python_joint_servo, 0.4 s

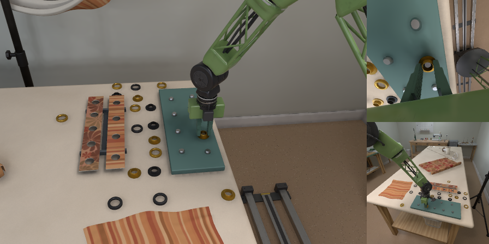R joints 18 38 113 0 29 44, 750 -229 30, 0 0 -100, -88 -47 0, 25. Torso joints 666. Base. Camera 539 633 784, 25 -74 -62, -94 -34 4
arm.servo_j([0.320, 0.665, 1.968, -0.002, 0.508, 0.765])
arm.gripper.move(0.025)
torso.move(0.666)
base.move(0.000, 0.000, 0.000)

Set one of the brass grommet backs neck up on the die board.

arm.servo_j([0.320, 0.671, 1.970, -0.001, 0.499, 0.764])
arm.gripper.move(0.015)
